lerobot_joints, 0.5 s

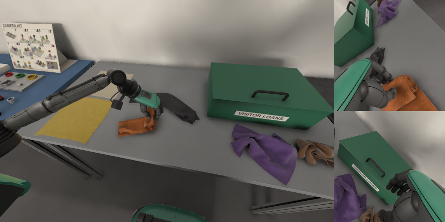R joints 79 99 -49 120 97 -71 12, 427 -374 283, 0 0 -100, 98 21 0, 47, tips 15 16 124, 21 78 125, 4 78 125, -13 78 122, -27 80 109. L joints 57 57 -56 106 89 -66 -41, 473 162 51, 2 6 -100, -21 98 5, 7, tips 17 -39 123, 21 -62 126, 4 -60 125, -13 -57 122, -28 -57 110. Torso joints 229. Base. Head 12 40. Camera 144 17 478, 65 15 -74, 20 -98 -3
{"right_j1.pos": 79.2, "right_j2.pos": 99.5, "right_j3.pos": -49.1, "right_j4.pos": 120.5, "right_j5.pos": 96.9, "right_j6.pos": -70.9, "right_j7.pos": 12.1, "right_grip.pos": 49, "right_thumb_x.pos": 14.5, "right_thumb_y.pos": 16.1, "right_thumb_z.pos": 124.5, "right_index_x.pos": 21.0, "right_index_y.pos": 77.8, "right_index_z.pos": 125.4, "right_middle_x.pos": 4.2, "right_middle_y.pos": 77.7, "right_middle_z.pos": 124.9, "right_ring_x.pos": -13.0, "right_ring_y.pos": 77.9, "right_ring_z.pos": 121.9, "right_little_x.pos": -27.4, "right_little_y.pos": 79.9, "right_little_z.pos": 109.5, "left_j1.pos": 57.0, "left_j2.pos": 56.9, "left_j3.pos": -55.9, "left_j4.pos": 105.7, "left_j5.pos": 89.1, "left_j6.pos": -65.5, "left_j7.pos": -40.7, "left_grip.pos": 8, "left_thumb_x.pos": 16.7, "left_thumb_y.pos": -38.7, "left_thumb_z.pos": 122.6, "left_index_x.pos": 21.2, "left_index_y.pos": -61.6, "left_index_z.pos": 125.8, "left_middle_x.pos": 4.0, "left_middle_y.pos": -60.2, "left_middle_z.pos": 125.0, "left_ring_x.pos": -12.8, "left_ring_y.pos": -57.1, "left_ring_z.pos": 122.0, "left_little_x.pos": -27.8, "left_little_y.pos": -57.0, "left_little_z.pos": 109.6, "t1.pos": 229.5, "forward.pos": 0.0, "left.pos": 0.0, "turn_left.pos": 0.0, "pan.pos": 11.5, "tilt.pos": 40.1}

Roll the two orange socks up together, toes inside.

{"right_j1.pos": 79.2, "right_j2.pos": 99.5, "right_j3.pos": -49.1, "right_j4.pos": 120.5, "right_j5.pos": 96.8, "right_j6.pos": -70.9, "right_j7.pos": 12.1, "right_grip.pos": 49, "right_thumb_x.pos": 14.6, "right_thumb_y.pos": 15.9, "right_thumb_z.pos": 124.5, "right_index_x.pos": 21.0, "right_index_y.pos": 77.8, "right_index_z.pos": 125.4, "right_middle_x.pos": 4.2, "right_middle_y.pos": 77.8, "right_middle_z.pos": 124.9, "right_ring_x.pos": -12.9, "right_ring_y.pos": 78.0, "right_ring_z.pos": 121.9, "right_little_x.pos": -27.4, "right_little_y.pos": 80.0, "right_little_z.pos": 109.5, "left_j1.pos": 45.5, "left_j2.pos": 67.5, "left_j3.pos": -47.5, "left_j4.pos": 108.0, "left_j5.pos": 107.2, "left_j6.pos": -53.0, "left_j7.pos": -55.6, "left_grip.pos": 0, "left_thumb_x.pos": 17.0, "left_thumb_y.pos": -53.1, "left_thumb_z.pos": 116.9, "left_index_x.pos": 20.1, "left_index_y.pos": -50.1, "left_index_z.pos": 122.1, "left_middle_x.pos": 4.2, "left_middle_y.pos": -55.5, "left_middle_z.pos": 123.0, "left_ring_x.pos": -12.6, "left_ring_y.pos": -55.5, "left_ring_z.pos": 121.4, "left_little_x.pos": -27.7, "left_little_y.pos": -57.8, "left_little_z.pos": 109.6, "t1.pos": 229.5, "forward.pos": 0.0, "left.pos": 0.0, "turn_left.pos": 0.0, "pan.pos": 11.5, "tilt.pos": 40.1}
